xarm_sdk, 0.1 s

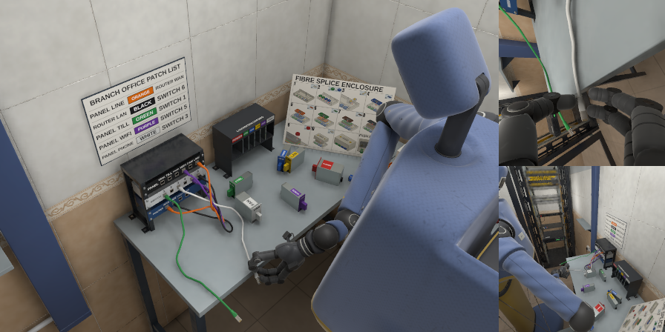R 445 61 -1, 48 66 -58, -36 -46 -81, 17, tips 0 -20 158, 15 19 160, -15 19 160. Base. Camera -125 637 1205, 54 -51 -67, -69 -73 1
arm.set_servo_cartesian([445.2, 61.4, -0.5, -125.7, 1.2, -36.8])
arm.set_gripper_position(94)
arm.move_thumb(0.0, -20.1, 158.0)
arm.move_index(15.2, 19.2, 159.7)
arm.move_middle(-15.2, 19.3, 160.1)
base.move(0.0, 0.0, 0.0)

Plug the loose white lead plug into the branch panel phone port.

arm.set_servo_cartesian([446.1, 61.1, -0.4, -125.7, 1.2, -36.8])
arm.set_gripper_position(49)
arm.move_thumb(0.0, -17.2, 158.3)
arm.move_index(15.2, 14.4, 159.9)
arm.move_middle(-15.2, 14.5, 160.3)
